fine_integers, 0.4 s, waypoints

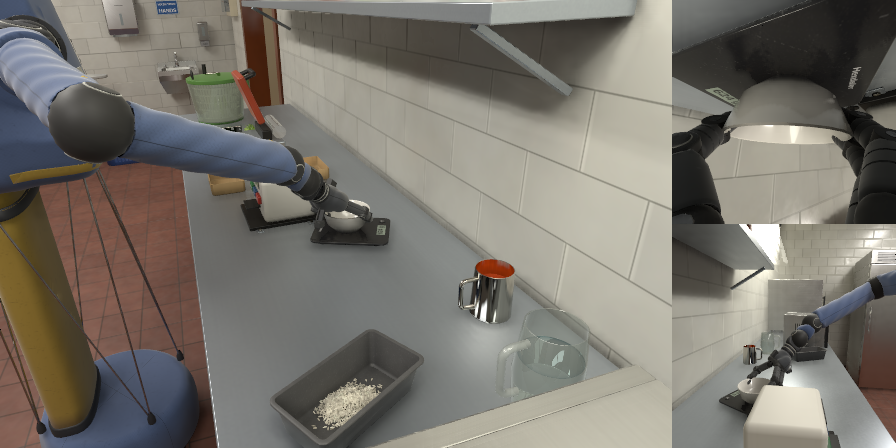R 807 -379 68, 58 51 -64, -66 75 0, 114, tips 0 -66 177, 15 67 178, -15 74 178. Camera 401 -1579 639, 27 86 -43, 95 -31 -4
80726,-37897,6757,-8076,21457,3851,11362,0,-6583,17662,1517,6656,17799,-1517,7402,17815

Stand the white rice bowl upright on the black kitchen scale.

80616,-37903,6861,-8093,21497,3843,12027,0,-6976,17641,1517,7036,17786,-1517,7817,17810
